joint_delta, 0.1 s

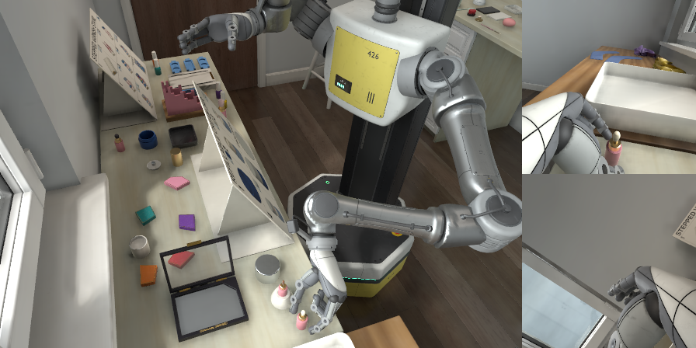R joints 123 73 -85 144 -138 94 16, 542 -145 1165, 84 54 -4, 54 -84 -7, 104, tips 9 -10 133, 25 112 135, 7 113 135, -11 113 131. L joints 53 59 -51 104 -157 100 -32, 694 355 778, 66 0 -75, 0 -100 0, 24, tips 14 -22 134, 17 -79 135, 6 -47 80, -11 -43 72. Torso joints 555. Base. Camera 1007 582 1558, -47 -55 -69, -76 66 0

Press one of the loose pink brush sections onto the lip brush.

L500500500500500500500494t501494500i500504500m500500500r500500500 B500500500
